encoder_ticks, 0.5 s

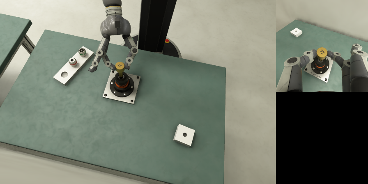R joints 8 39 -33 134 103 74 -86, 570 -200 186, 81 14 -58, 18 -98 1, 29, tips 0 -28 175, 30 103 173, 0 24 177, -30 101 174. Torso joints 852. Camera 934 -148 765, -40 3 -92, -2 100 5
2145,2490,1669,3569,3218,2890,1072,29,0,-28,175,30,103,173,0,24,177,-30,101,174,852

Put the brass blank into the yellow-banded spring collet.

2153,2545,1688,3555,3245,2910,1039,14,0,-14,171,30,108,170,0,4,170,-30,101,174,852
